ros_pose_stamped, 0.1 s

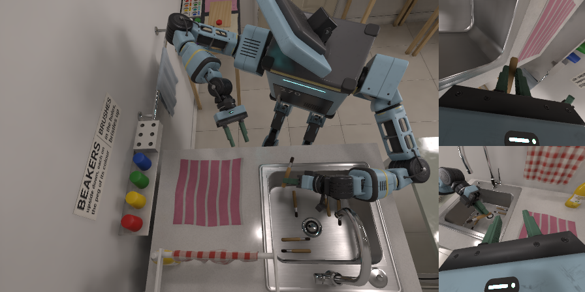R 476 -125 1181, 62 64 -45, 76 -63 16, 45. L 482 84 1011, 4 -79 -61, 40 -55 73, 15. Base. Camera 837 79 1975, -35 -29 -89, -46 88 -11
right_pose: {position: {x: 0.4756, y: -0.1246, z: 1.1807}, orientation: {x: -0.750, y: -0.401, z: -0.501, w: 0.160}}
right_gripper: {position: 0.0448}
left_pose: {position: {x: 0.4817, y: 0.0845, z: 1.0106}, orientation: {x: 0.877, y: 0.194, z: -0.071, w: 0.434}}
left_gripper: {position: 0.0148}
base: {forward: 0.0000, left: 0.0000, turn_left: 0.000}

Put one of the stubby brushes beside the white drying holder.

right_pose: {position: {x: 0.4668, y: -0.1108, z: 1.1796}, orientation: {x: -0.730, y: -0.434, z: -0.499, w: 0.173}}
left_pose: {position: {x: 0.4835, y: 0.0734, z: 1.0280}, orientation: {x: 0.849, y: 0.249, z: -0.107, w: 0.453}}
left_gripper: {position: 0.0120}
